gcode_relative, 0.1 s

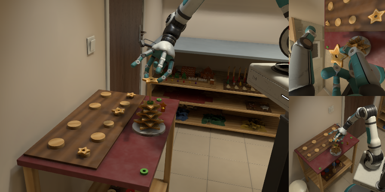R 496 -215 228, 43 50 -75, -84 -7 -53, 78, tips 0 -93 146, 26 -11 150, -12 -17 93, -17 21 150, -86 -28 147. Base. Camera 684 790 566, -14 -91 -38, -99 14 4

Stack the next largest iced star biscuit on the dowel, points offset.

G91 G1 X0.4 Y-0.1 Z-1.9 A0.0 B0.0 C0.0 S63.1
